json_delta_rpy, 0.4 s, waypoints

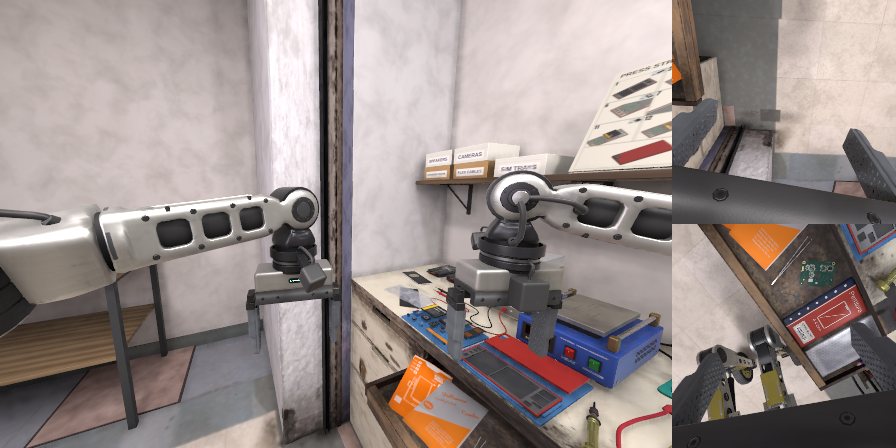R 360 -301 271, 0 0 -100, -17 -99 0, 110. L 465 -28 253, 0 0 -100, 0 100 0, 110. Base. Head -12 9. Camera 131 -20 488, 97 -21 -15, -21 -98 0

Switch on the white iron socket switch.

{"right": {"position": {"x": 0.0, "y": 0.1, "z": 0.1}}, "left": {"position": {"x": -0.3, "y": -0.5, "z": 0.0}}, "base": {"forward": 37.7, "left": -3.0, "turn_left": -11.2}}
